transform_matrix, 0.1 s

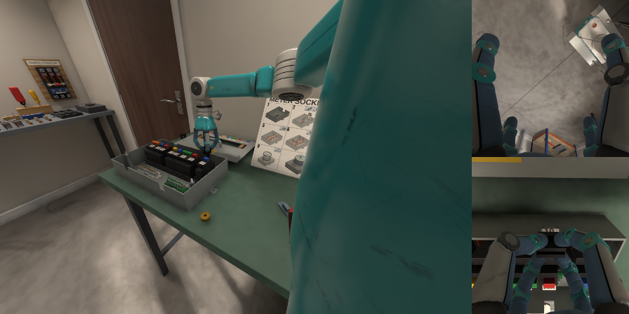R 496 -499 92, -1 7 -100, -72 69 5, 15, tips 0 -13 121, 15 0 122, 0 15 122, -15 0 122. L 494 218 447, 0 0 -100, 0 -100 0, 126, tips 0 73 123, 73 0 123, 0 -73 123, -73 0 123. Base. Head -60 30. Camera 121 -78 368, 43 -75 -50, -87 -50 0
right matrix: -0.696 -0.718 -0.011 0.496 -0.717 0.694 0.068 -0.499 -0.041 0.055 -0.998 0.092; gripper: 0.015; thumb: 0.000 -0.013 0.121; index: 0.015 0.000 0.122; middle: 0.000 0.015 0.122; ring: -0.015 0.000 0.122
left matrix: 1.000 0.000 -0.002 0.494 0.000 -1.000 0.000 0.218 -0.002 0.000 -1.000 0.447; gripper: 0.126; thumb: 0.000 0.073 0.123; index: 0.073 0.000 0.123; middle: 0.000 -0.073 0.123; ring: -0.073 0.000 0.123
base: 0.000 0.000 0.000
head: -1.047 0.523

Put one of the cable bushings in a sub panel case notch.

right matrix: -0.696 -0.718 -0.010 0.495 -0.716 0.694 0.068 -0.499 -0.042 0.055 -0.998 0.089; gripper: 0.001; thumb: 0.000 0.017 0.097; index: -0.029 0.002 0.065; middle: 0.000 -0.029 0.062; ring: 0.029 0.002 0.063
left matrix: 1.000 0.000 -0.001 0.494 0.000 -1.000 0.000 0.218 -0.001 0.000 -1.000 0.447
head: -1.046 0.523
